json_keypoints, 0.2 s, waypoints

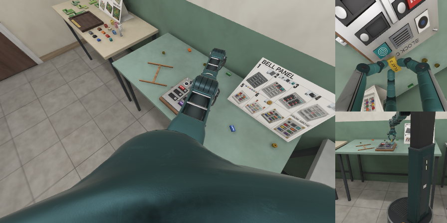R 577 -307 934, 26 -14 -96, 85 -44 29, 22, tips 0 -17 153, 21 12 152, -14 8 153. Base. Head -7 62. Camera 94 -8 1571, 47 -5 -88, -12 -99 0
{"arm": {"points": [546.0, -290.5, 1048.5, 559.1, -297.5, 927.6, 594.6, -316.1, 939.8], "thumb": [0.0, -16.7, 152.8], "index": [21.3, 12.3, 152.4], "middle": [-14.3, 8.2, 152.7]}, "base": [0.0, 0.0, 0.000], "head": [-0.117, 1.083]}

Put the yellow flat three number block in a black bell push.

{"arm": {"points": [555.7, -269.6, 1050.0, 569.8, -275.9, 930.3, 596.2, -277.0, 936.5], "thumb": [0.0, -16.4, 152.4], "index": [7.7, 4.5, 145.9], "middle": [-10.4, 6.3, 150.9]}, "base": [-0.2, 0.0, 0.000]}
